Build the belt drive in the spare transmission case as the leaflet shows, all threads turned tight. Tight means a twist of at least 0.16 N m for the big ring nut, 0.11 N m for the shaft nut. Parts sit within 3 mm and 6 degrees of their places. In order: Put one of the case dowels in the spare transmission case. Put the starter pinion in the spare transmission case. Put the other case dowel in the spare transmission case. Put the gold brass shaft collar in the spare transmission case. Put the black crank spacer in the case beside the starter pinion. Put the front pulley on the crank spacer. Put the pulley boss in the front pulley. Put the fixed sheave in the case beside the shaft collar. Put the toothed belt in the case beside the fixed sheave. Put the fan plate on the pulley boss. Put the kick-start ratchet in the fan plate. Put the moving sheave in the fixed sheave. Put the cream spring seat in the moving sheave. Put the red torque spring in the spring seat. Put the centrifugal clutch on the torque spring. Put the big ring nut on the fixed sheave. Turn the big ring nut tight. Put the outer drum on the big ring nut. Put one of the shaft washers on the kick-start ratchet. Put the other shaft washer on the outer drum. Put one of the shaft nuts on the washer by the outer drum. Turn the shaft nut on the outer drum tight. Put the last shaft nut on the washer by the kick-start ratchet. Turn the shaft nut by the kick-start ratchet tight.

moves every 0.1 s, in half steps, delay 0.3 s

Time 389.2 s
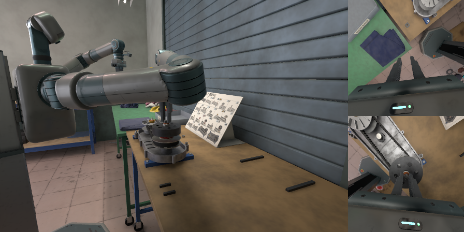C513 R489553441500600500589500455018e504507358 L405519561500600500484500401031e327473583

hold
R501502497500546500500e507490519
R501502497500592500500
R501502497500628500500
R501502497500638500500
R501502497500640500500e506486517
R501502497500640500500
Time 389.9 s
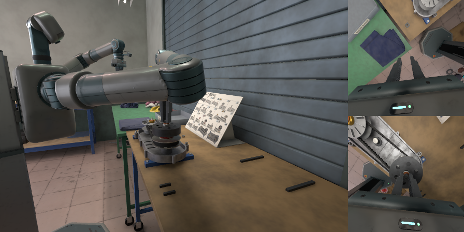C513 R489553441500600500577500436018e504506358 L405519561500600500484500401031e327473583

R501502497500640500500
R501502497500640500500
R501502497500640500500
R501502497500640500500e507488519
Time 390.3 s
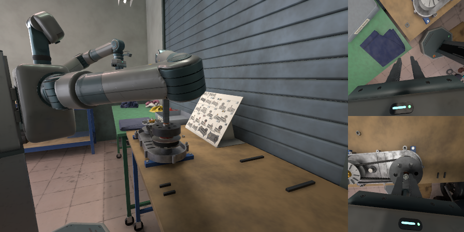C513 R489553442500600500506500400018e504505357 L405519561500600500484500401031e327473583

R501502497500640500500
R500502496500640500500
R500502496500640500500
R500502496500640500500e505486520
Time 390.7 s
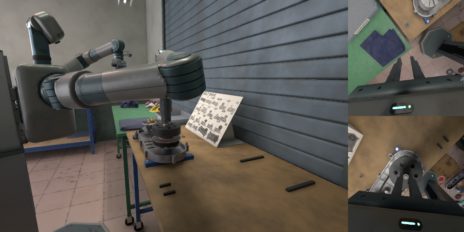C513 R489553442500600500430500429018e503504357 L405519561500600500484500401031e327473583

R500502496500640500500
R500502496500642500500
R500502496500642500500
R500502496500640500500e506486517
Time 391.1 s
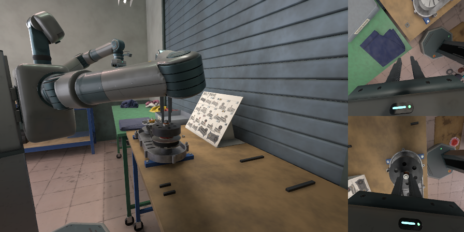C513 R489553442500600500400500493018e503503357 L405519561500600500484500401031e327473583

R500502496500640500500
R500502496500632500500
R500502496500594500500
R500502496500550500500
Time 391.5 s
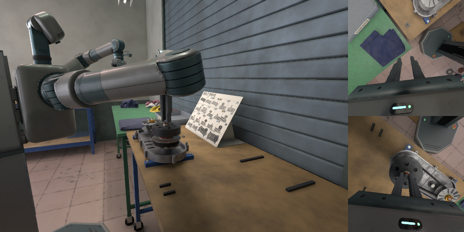C513 R489553442500600500436500577018e503502356 L405519561500600500484500401031e327473583

hold
hold
hold
hold
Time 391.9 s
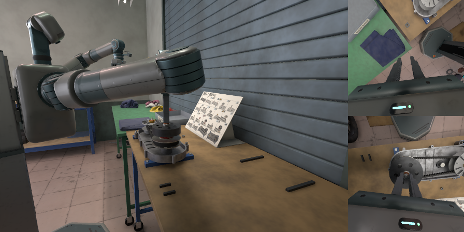C513 R489553442500600500491500600018e502501356 L405519561500600500484500401031e327473583

R498502497500514500500
R498502497500530500500
R498502497500540500500
R498502497500544500500
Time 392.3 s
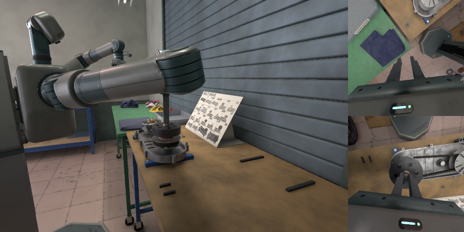C513 R489553442500600500493500600018e502501356 L405519561500600500484500401031e327473583

R498502497501544502500e505486520
R498502497501546502500
R498502497500546500500
R498502497500546500500
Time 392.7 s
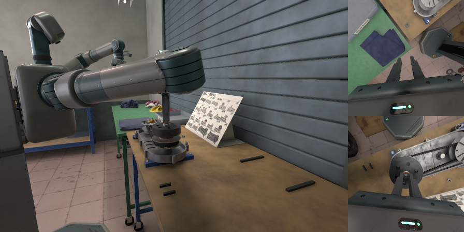C513 R489553442500600500516500599018e503501356 L405519561500600500484500401031e327473583

R498502497500544500500
R498502497501542502500
R498502497500530500500
hold
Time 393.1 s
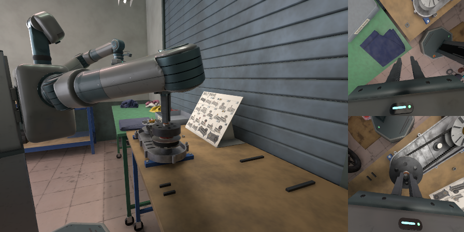C513 R489553442500600500541500591018e502499356 L405519561500600500484500401031e327473583

hold
hold
hold
R498502497500500500500
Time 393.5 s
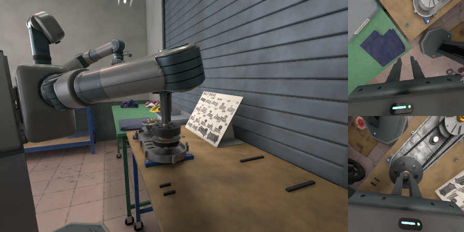C513 R489553442500600500555500584018e502499356 L405519561500600500484500401031e327473583

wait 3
R498502497500500500510
hold
hold
R501500497
hold
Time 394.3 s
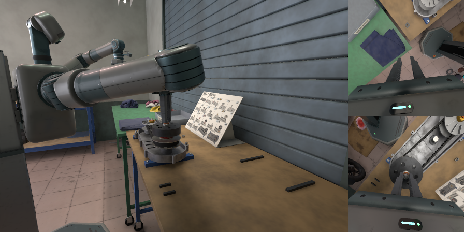C513 R489553441500600499555500583028e502499356 L405519561500600500484500401031e327473583

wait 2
R501474497503502501500
R503448501503500501500
R507438515501486502500
R512450535500468500500
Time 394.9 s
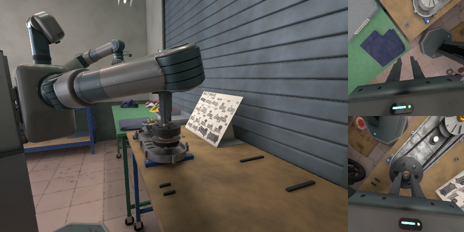C513 R489553441500600499555500583028e502499356 L405519561500600500484500401031e327473583

R518482560500450500500
R523514575500436500500
R526536585500428500500e529496602
R527544587500424500500
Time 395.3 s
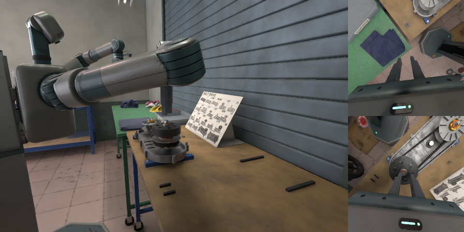C513 R491543445500600500546500589028e503496359 L405519560500600500484500401031e327473583

R528546588502424499500
R528546588502424499500
R528546588502424499500
R528546588502424499503
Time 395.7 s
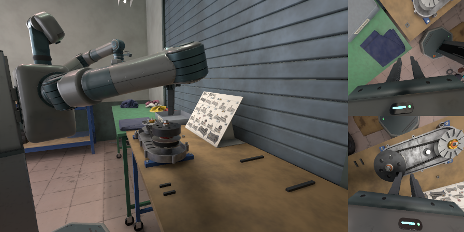C513 R495549460499600499505501600028e507495373 L405519561500600500484500401031e327473583

R528546588502424499500
R528546588503424498500
R528546588503424498500e503520601
R528546588502424499500
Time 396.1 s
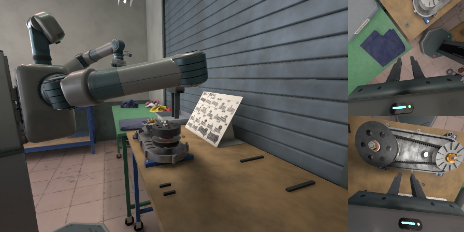C513 R500556476499600499461501592031e510498388 L405519561500600500484500401031e327473583

R528544588502424499500
R528546588502424499500
R528546588502424499500
R527548587502426499500
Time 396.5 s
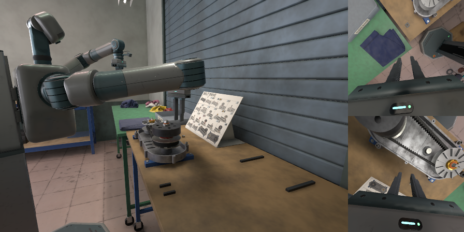C513 R505564492500600499424500565031e511501403 L405519561500600500484500401031e327473583

R525554576502432499500
R520564563502442499500
R514568538502462499500
R507566519
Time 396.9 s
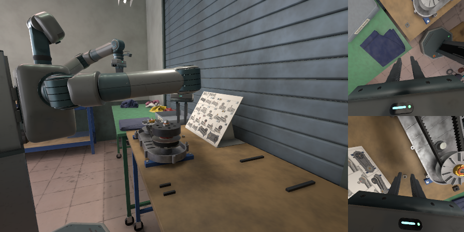C513 R510572507500600499403500526031e510506418 L405519561500600500484500401031e327473583

R504552502
R502538499
R499524498
R499514498
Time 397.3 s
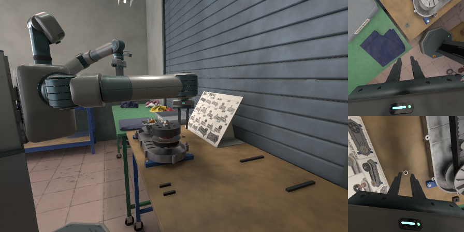C513 R512582514500600499400500505031e508512427 L405519561500600500484500401031e327473583

hold
hold
hold
R500520496502498499500
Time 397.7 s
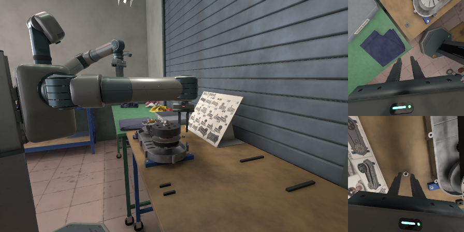C513 R512587515500600499400500505031e508515427 L405519561500600500484500401031e327473583

R499538498
R499544498
R499536498501498502500
R499524498
R501514497500498500500
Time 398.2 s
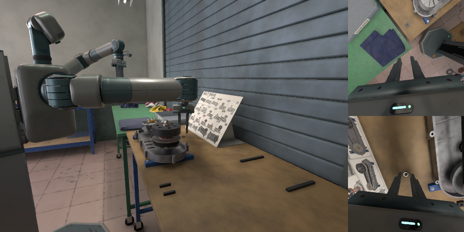C513 R512589515500600500400500504031e508516427 L405519561500600500484500401031e327473583

R501508497
hold
hold
R498500497500500500469
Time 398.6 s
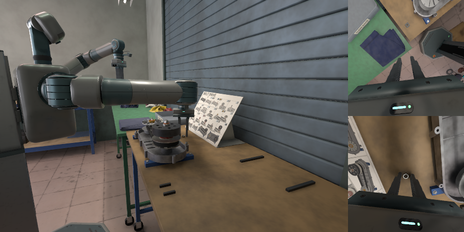C513 R512595515500600500400500503031e508519427 L405519561500600500484500401031e327473583

hold
hold
R501500497
hold
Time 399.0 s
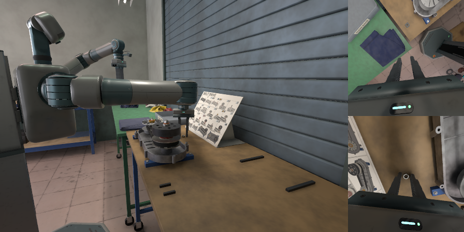C513 R512596515500600500400500503031e508519428 L405519561500600500484500401031e327473583

hold
hold
R498474497
R497444495500498500500
R488420496502486499500e494458518 Le499512505
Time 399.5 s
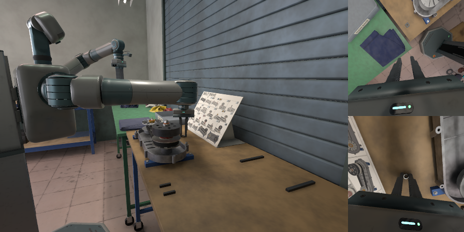C513 R512595515500600500400500503018e508519428 L405519561500600500484500401031e327473583

R477416493500472500500e494454520
R463426490500452500500
R456440489500436500500
R451452488501426502500
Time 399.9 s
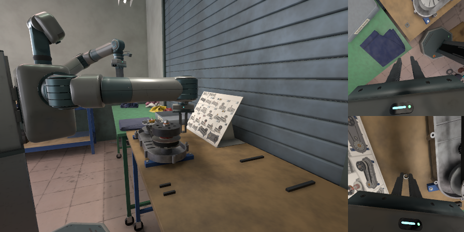C513 R511586515500600500400500499018e508515427 L405519561500600500484500401031e327473583

R448458487499424503500
R447458486498422501500
R445458487498422501500
R446458488500422500500
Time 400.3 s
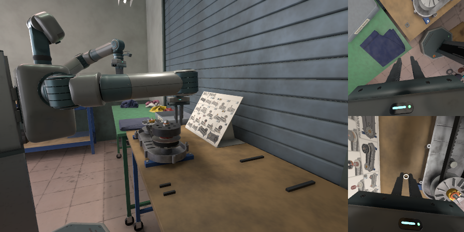C513 R505577514501600501405501467018e509509426 L405519561500600500484500401031e327473583

R446460488500422500500
R445460487500422500500
R445458487500424500500
R445458487498424501500
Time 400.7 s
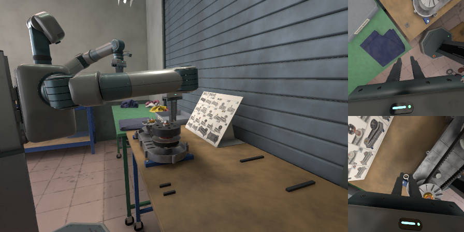C513 R494569512500600500435500424018e508506425 L405519561500600500484500401031e327473583

R445458487498422501500e488478531
R446458488498422501500
R445458487500422500500
R445460487500424500500
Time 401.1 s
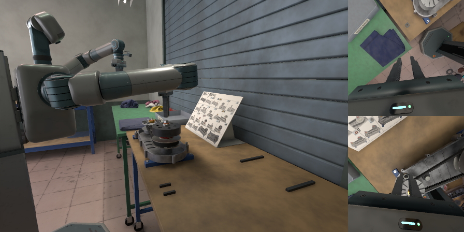C513 R485561510501600500475500403018e508503426 L405519561500600500484500401031e327473583

R445460487501422502500
R448462487498422501500
R451468488498424501500
R453488489500430500500
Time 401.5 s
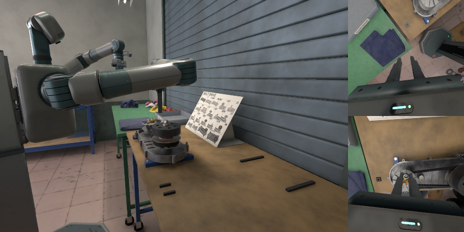C513 R476554509501600500521500402018e507499427 L405519561500600500484500401031e327473583

R459512490500442500500
R471538492500462500500
R485554495e497532523
R494552494e499530517
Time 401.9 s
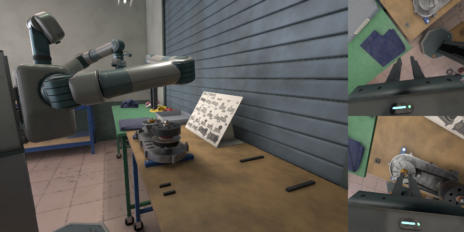C513 R468550507500600500558500418018e506497430 L405519561500600500484500401031e327473583

R498540497501498502500e498522515
R500524496e495518519
R500516496
hold
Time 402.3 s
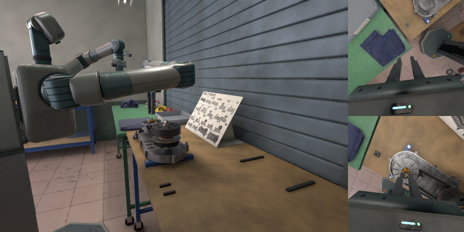C513 R464558507500600500570500429018e506501431 L405519561500600500484500401031e327473583

hold
hold
R499500498
hold
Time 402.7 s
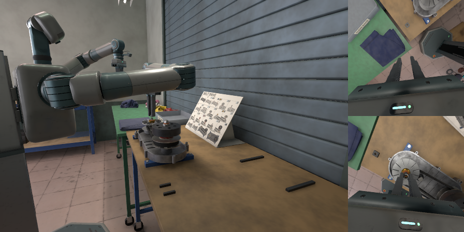C513 R464560507500600500571500429018e507503431 L405519561500600500484500401031e327473583

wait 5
R499502498
R499506498
R499512498
R501514497
R500514496
R500514496
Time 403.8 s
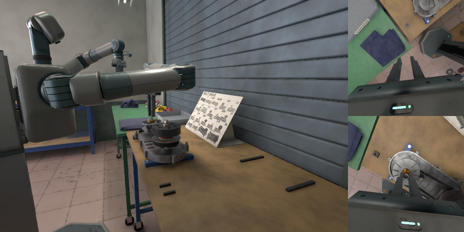C513 R464561507500600500571500429018e507503431 L405519561500600500484500401031e327473583

R500518496
R501500497
hold
L501500497
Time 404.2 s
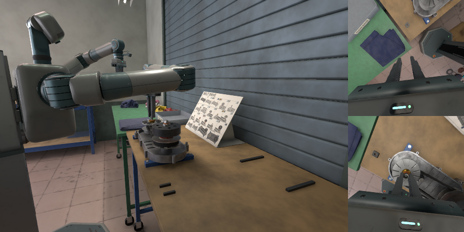C513 R464562507500600501571500429018e507504431 L405519561500600500484500401031e327473583

R500500496
hold
hold
hold
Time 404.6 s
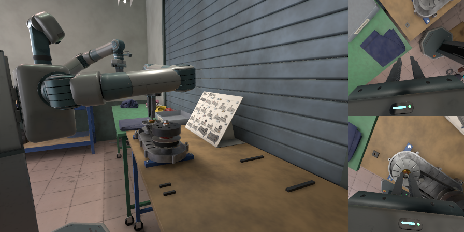C513 R464562507500600500571500429018e507504431 L405519561500600500484500401031e327473583

R499504498
R499506498
R499508498
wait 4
R502506499
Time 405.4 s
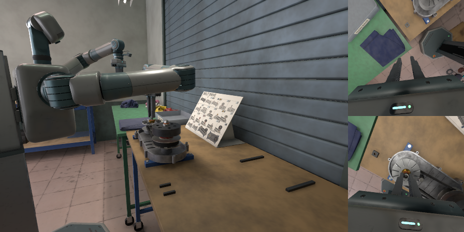C513 R464562507500600500571500429018e507505431 L405519561500600500484500401031e327473583

R501506497
hold
R499506498
hold
R499502498
R499504498
R499504498500500500500
